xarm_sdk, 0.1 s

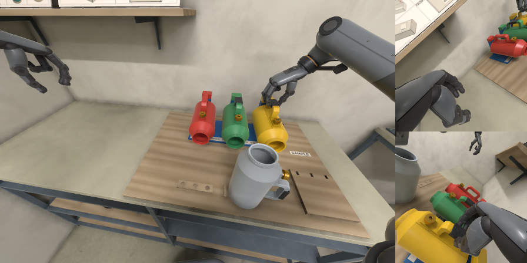R 586 -354 220, 0 0 -100, 22 97 0, 22, tips 14 27 123, 25 66 124, 6 66 124, -14 43 57. L 540 365 339, 0 0 -100, -91 42 0, 39, tips 17 -19 123, 26 -74 124, 6 -75 124, -13 -40 67. Base. Head -5 41. Camera 134 -7 487, 75 -6 -66, -9 -100 0
right.set_servo_cartesian([586.0, -353.6, 220.2, -180.0, 0.1, 167.1])
right.set_gripper_position(194)
right.move_thumb(14.3, 27.3, 122.9)
right.move_index(25.2, 65.7, 123.7)
right.move_middle(5.6, 65.8, 123.6)
right.move_ring(-13.6, 43.2, 56.6)
left.set_servo_cartesian([539.8, 364.9, 338.6, 180.0, -0.1, -115.1])
left.set_gripper_position(346)
left.move_thumb(16.5, -18.9, 123.1)
left.move_index(26.0, -74.4, 124.3)
left.move_middle(5.6, -74.6, 124.2)
left.move_ring(-13.1, -40.3, 66.7)
base.move(0.0, 0.0, 0.0)
head.move(-4.9, 41.3)

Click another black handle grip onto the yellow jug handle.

right.set_servo_cartesian([586.6, -354.2, 223.9, -180.1, 0.3, 167.2])
right.set_gripper_position(62)
right.move_thumb(23.6, 76.7, 94.7)
right.move_index(23.3, 40.8, 113.9)
right.move_middle(5.6, 40.6, 111.3)
right.move_ring(-13.5, 43.2, 56.5)
left.set_servo_cartesian([540.0, 364.5, 338.5, 180.0, -0.1, -115.1])
left.set_gripper_position(348)
left.move_thumb(16.4, -19.0, 123.1)
left.move_index(25.9, -74.4, 124.3)
left.move_middle(5.6, -74.4, 124.2)
left.move_ring(-13.3, -40.4, 65.9)
head.move(-4.8, 41.3)
